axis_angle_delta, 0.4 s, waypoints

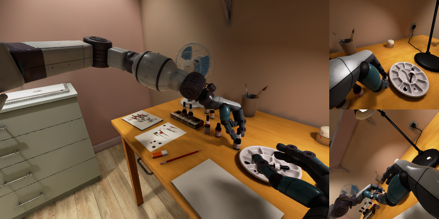R 661 -159 145, 35 94 -1, 94 -35 1, 46, tips 21 25 153, 34 91 155, 9 91 155. L 803 9 68, -9 -50 -86, -99 17 0, 6, tips 21 -40 154, 23 -77 155, 9 -54 92. Base. Camera 306 -256 410, 50 77 -40, 82 -57 -7

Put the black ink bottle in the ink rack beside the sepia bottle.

right position: 0.0 0.0 0.0; gripper: 4.6; thumb: 0.0 -0.1 0.0; index: 0.0 0.0 0.0; middle: 0.0 0.0 -0.1
left position: 0.0 0.0 0.5; rotation: 0.00 -0.94 -0.34 0.1; gripper: 0.0; thumb: 0.1 -1.1 -0.3; index: 0.1 1.0 -0.3; middle: 0.0 0.1 -0.4
base: 0.0 0.0 0.0
